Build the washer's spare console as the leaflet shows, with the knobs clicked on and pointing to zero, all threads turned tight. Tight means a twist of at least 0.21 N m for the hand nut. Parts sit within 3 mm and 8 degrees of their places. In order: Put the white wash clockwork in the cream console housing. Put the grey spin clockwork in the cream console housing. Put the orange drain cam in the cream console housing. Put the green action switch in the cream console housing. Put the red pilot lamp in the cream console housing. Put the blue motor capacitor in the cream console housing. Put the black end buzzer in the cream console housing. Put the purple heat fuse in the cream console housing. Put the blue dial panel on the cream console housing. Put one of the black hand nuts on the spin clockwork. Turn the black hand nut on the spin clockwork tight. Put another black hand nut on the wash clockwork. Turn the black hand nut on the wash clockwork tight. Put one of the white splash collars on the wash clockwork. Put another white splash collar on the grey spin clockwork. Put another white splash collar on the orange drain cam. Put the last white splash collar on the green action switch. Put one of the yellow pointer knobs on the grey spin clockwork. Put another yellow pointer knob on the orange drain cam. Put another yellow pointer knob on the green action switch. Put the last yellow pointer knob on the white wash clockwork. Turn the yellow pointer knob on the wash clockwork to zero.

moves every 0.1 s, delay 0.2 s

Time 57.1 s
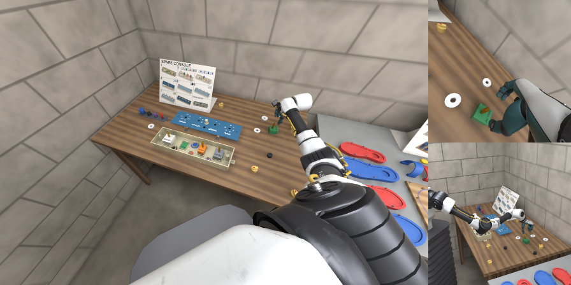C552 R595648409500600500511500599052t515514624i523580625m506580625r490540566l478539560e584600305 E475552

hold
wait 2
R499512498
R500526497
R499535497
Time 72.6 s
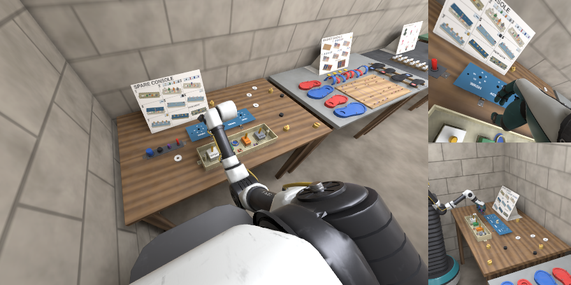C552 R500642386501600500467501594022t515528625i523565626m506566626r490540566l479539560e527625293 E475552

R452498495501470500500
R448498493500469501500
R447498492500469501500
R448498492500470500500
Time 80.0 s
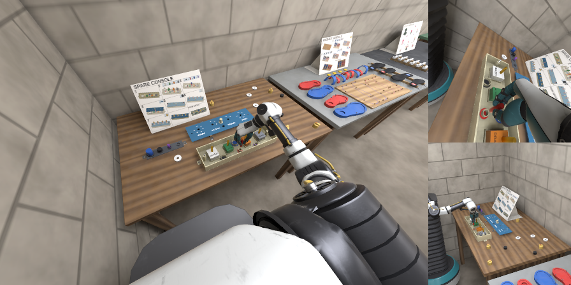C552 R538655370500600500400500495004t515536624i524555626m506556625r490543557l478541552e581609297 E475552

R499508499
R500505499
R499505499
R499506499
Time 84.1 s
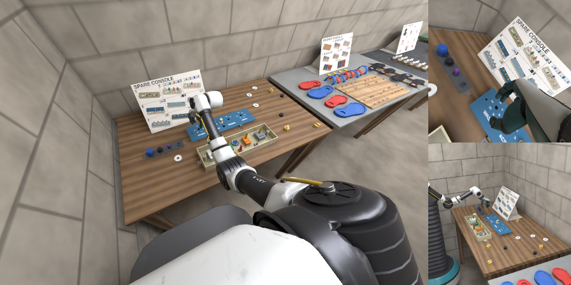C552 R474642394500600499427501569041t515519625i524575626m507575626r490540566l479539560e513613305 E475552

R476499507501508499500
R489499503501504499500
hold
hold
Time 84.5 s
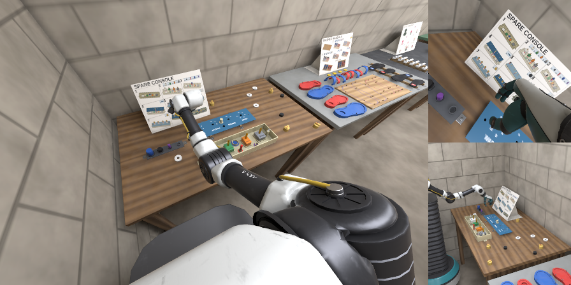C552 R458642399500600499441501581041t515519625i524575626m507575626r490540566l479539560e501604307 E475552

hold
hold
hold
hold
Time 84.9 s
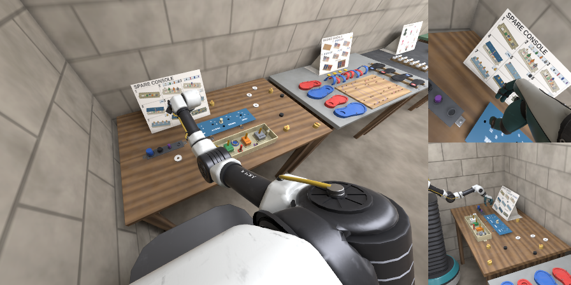C552 R458642400500600499442501582041t515519625i524575626m507575626r490540566l479539560e501603307 E475552

R500499499
hold
R500499499
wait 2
B500500501
B498500509
B494501525
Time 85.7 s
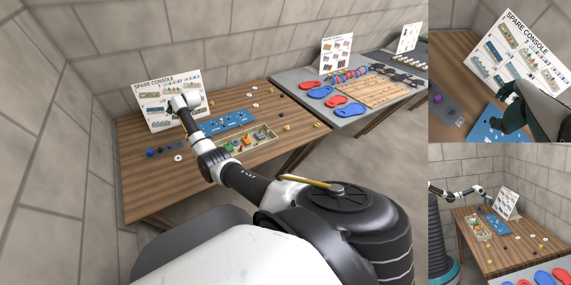C552 R458643400500600499442501582041t515519625i524575626m507575626r490540566l479539560e501603308 E475552

B490501541
R499497496 B487501553
B485502563
B485502565
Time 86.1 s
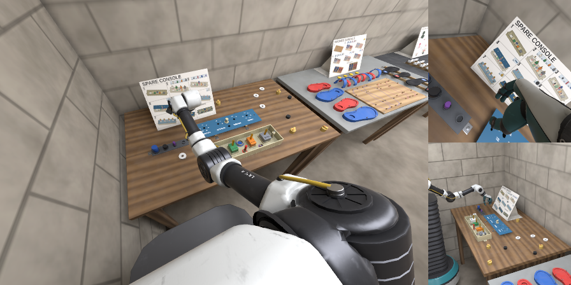C552 R458643399500600499442501582041t515519625i524575626m507575626r490540566l479539560e501604307 E475552

B486501563
B488501554
B490501542
B494501526
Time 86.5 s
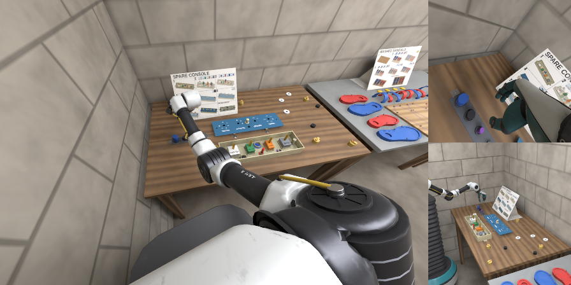C552 R458642400500600499442501582041t515519625i524575626m507575626r490540566l479539560e501604308 E475552

hold
hold
hold
hold
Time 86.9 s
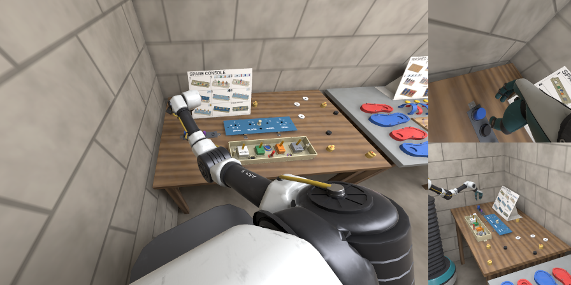C552 R458643400500600499442501582041t515519625i524575626m507575626r490540566l479539560e501603308 E475552

hold
hold
hold
hold
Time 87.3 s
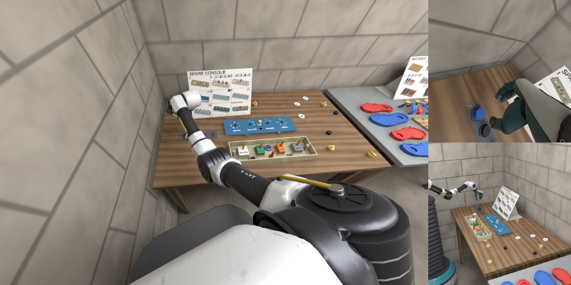C552 R458643400500600499442501582041t515519625i524575626m507575626r490540566l479539560e501603307 E475552

hold
hold
R499507498
R498515497
R497520496
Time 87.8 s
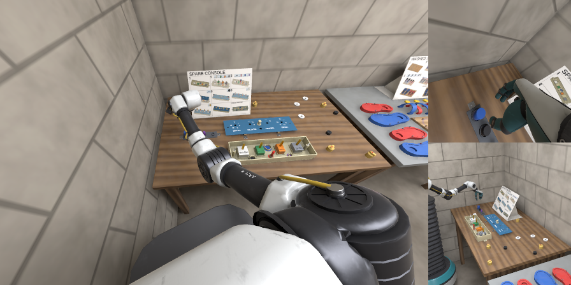C552 R458643400500600499442501582041t515519625i524575626m507575626r490540566l479539560e501603307 E475552

R497517496501499500500
R498510497
hold
hold
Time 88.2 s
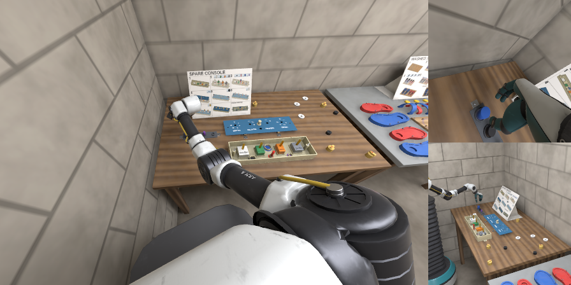C552 R457650399500600500442501581041t515519625i524575626m507575626r490540566l479539560e501605306 E475552

hold
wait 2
R499497499
hold
hold
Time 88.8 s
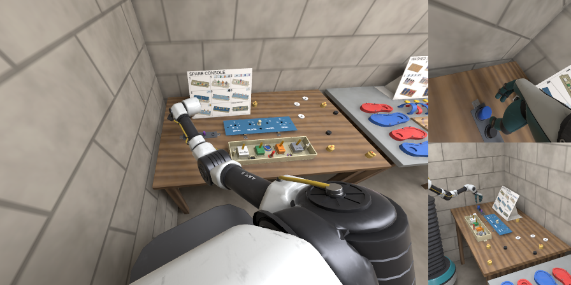C552 R457651399500600500442500581041t515519625i524575626m507575626r490540566l479539560e501605306 E475552

R500498498
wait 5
R500509498
R500519497
R501526497500501500500
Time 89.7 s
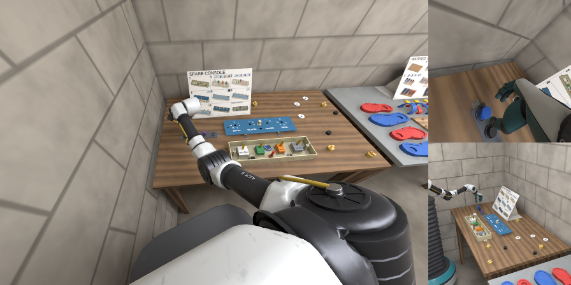C552 R457651399500600500442500581041t515519625i524575626m507575626r490540566l479539560e501605306 E475552

R500525498t500506500i500494500m500494500
R500521499
R500515499t500505500i500493500m500494500
R500507499t500505500i500493500m500494500
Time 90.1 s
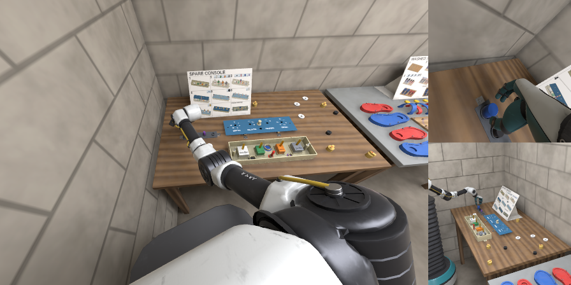C552 R457661398500600500442500582038t515520625i524574626m507574626r490540566l479539560e502605306 E475552

Rt500505500i500493500m500494500
Rt500501499i499498499m500499499
R500499498t500506498i499497498m499498498l500500499
Rt501511497i499496498m499497498r500500497l500500497
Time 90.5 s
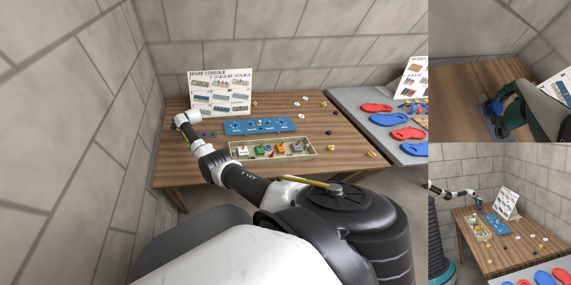C552 R457665398500600500442500582026t515525625i524566626m507567626r490540566l479539560e502605307 E475552

Rl501500497
Rt501509498i499495499r500500497
Rr500500497l501501497
hold
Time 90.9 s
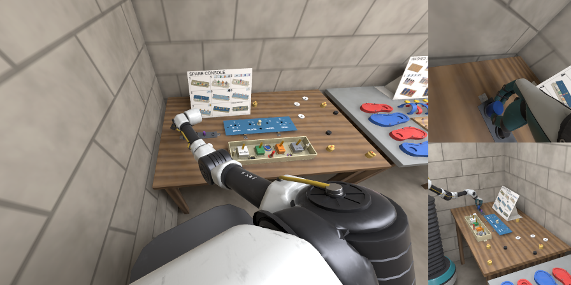C552 R457665398500600500442500582025t515526624i524566625m506567625r490540563l479539558e502605307 E475552

Rr500500497l500500498
Rr500501497l500500498
R500494499
R500487499
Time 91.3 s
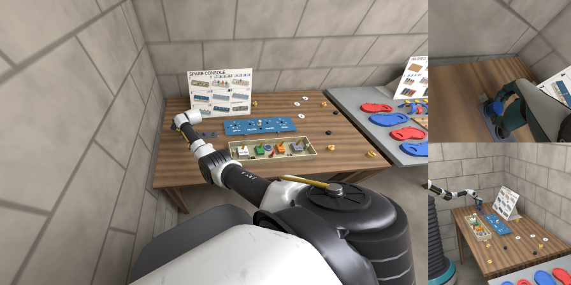C552 R457665398500600500442500582025t515526624i524566625m506567625r490540560l479540555e502605306 E475552

R500480499r500501498l500501498
R499475498
R500468498
R502459498500501500500t500508498r500501499l500501499
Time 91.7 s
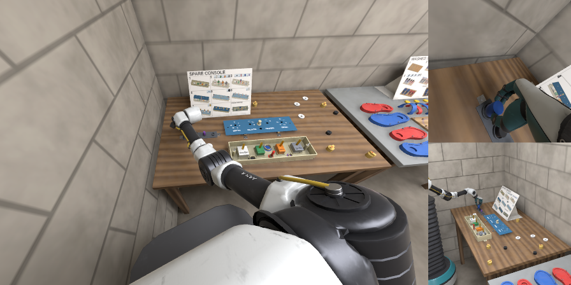C552 R457661398500600500442500582025t515526624i524566625m506567625r490541558l479540553e502606306 E475552

R513459496500506500500
R530468493500513500500
R545482490500519500500
R551492489500522500500
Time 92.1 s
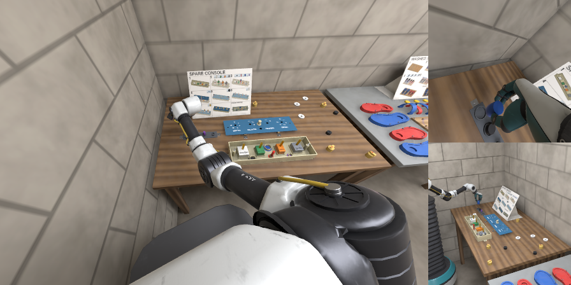C552 R460646398500600501445499584025t515526624i524566625m506567625r490542556l478541551e502607304 E475552

R554498489499523500500
R554499489499523500500
R554499490499523499500
R553499490500523499500
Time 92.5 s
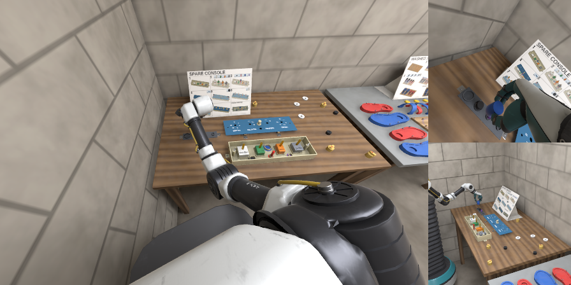C552 R479642394499600501472499596025t515526624i524566625m506567625r490542556l478541551e509616298 E475552

R554499489500524500500
R554499489500523500500
R554499489500523499500
R554499489499523499500
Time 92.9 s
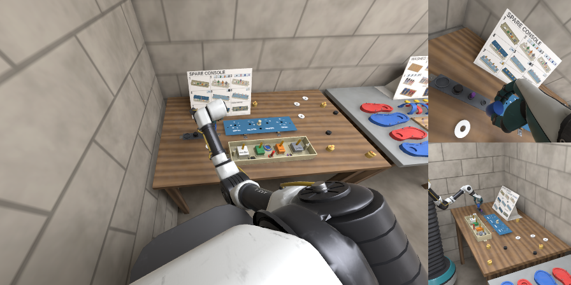C552 R502642390499600500505500600025t515526624i524566625m506567625r490542556l478541551e521623294 E475552

R553499489499523500500
R554498489500523500500
R553498489500523499500
R553498489500524499500
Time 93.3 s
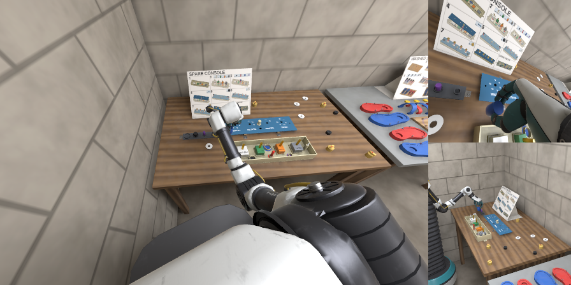C552 R525643386499600500538500593025t515526624i524566625m506567625r490542556l478541551e535626292 E475552

R552498489500523499500
R552498489499523500500
R553498490499523500500
R553499490500523500500
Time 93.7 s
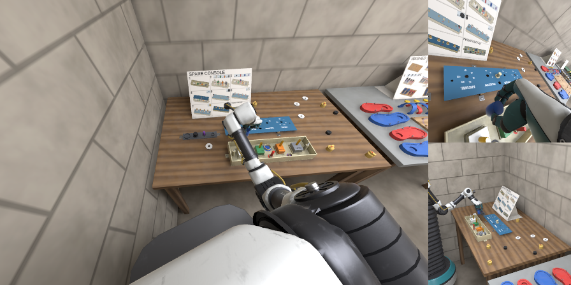C552 R547643382499600501566500575025t515526624i524566625m506567625r490542556l478541551e552625291 E475552

R550501489500522499500
R545503490500520499500
R533510493500515500500
R520519496499509500500
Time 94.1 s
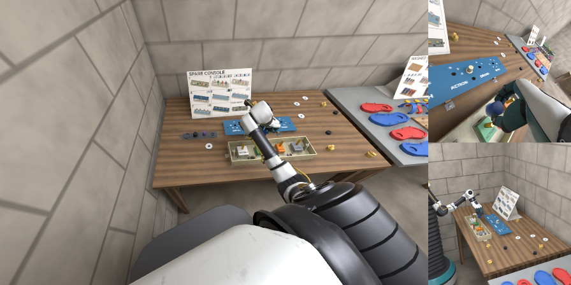C552 R569643378499600501587500549025t515526624i524566625m506567625r490542556l478541551e570619291 E475552

R508519497
R501510498500501499500
hold
hold
